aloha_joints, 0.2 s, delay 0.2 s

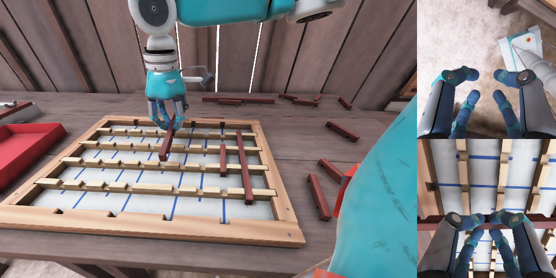R joints 62 51 -68 105 75 -85 -26, 435 -213 78, 0 0 -100, -1 100 0, 13, tips 0 -13 122, 14 0 122, 0 14 122, -14 0 122. L joints 80 79 -73 120 -81 85 -7, 389 303 226, -1 0 -100, 41 -91 0, 31, tips 0 22 123, 22 0 123, 0 -22 123, -22 0 123. Torso joints 492. Base. Head -43 38. Camera 140 -59 279, 58 -54 -61, -68 -73 0
[1.404, 1.375, -1.271, 2.099, -1.407, 1.484, -0.129, 0.25, 0.000, 0.022, 0.123, 0.022, 0.000, 0.123, 0.000, -0.022, 0.123, -0.022, 0.000, 0.123, 1.076, 0.892, -1.186, 1.830, 1.312, -1.476, -0.452, 0.11, 0.000, -0.013, 0.122, 0.014, 0.000, 0.122, 0.000, 0.014, 0.122, -0.014, 0.000, 0.122, 0.492, 0.000, 0.000, 0.000, -0.752, 0.658]

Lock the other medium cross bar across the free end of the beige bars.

[1.404, 1.375, -1.270, 2.099, -1.406, 1.484, -0.130, 0.25, 0.000, 0.023, 0.123, 0.023, 0.000, 0.123, 0.000, -0.022, 0.123, -0.022, 0.000, 0.123, 1.205, 0.555, -1.201, 1.426, 1.303, -1.498, -0.495, 0.00, 0.000, 0.009, 0.107, -0.019, 0.000, 0.097, 0.000, -0.019, 0.096, 0.018, 0.000, 0.097, 0.492, 0.000, 0.000, 0.000, -0.752, 0.658]
